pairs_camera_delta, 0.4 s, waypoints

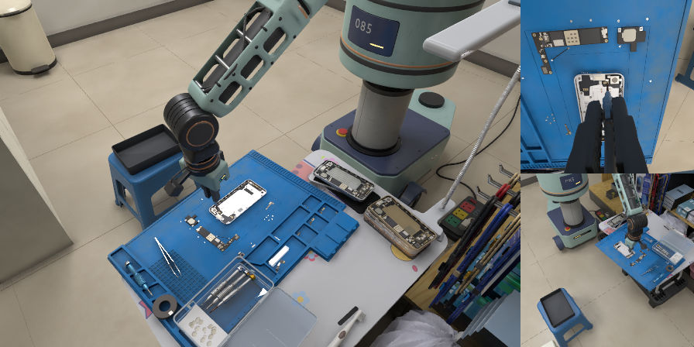R -102 58 786, 7 64 77, -84 -38 39, 10. Camera 1083, -1 -70 -71

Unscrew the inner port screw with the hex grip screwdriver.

position x=+1 y=+4 z=+3 rotation rx=-0.1 ry=-11.1 rz=-11.4 grip=-10
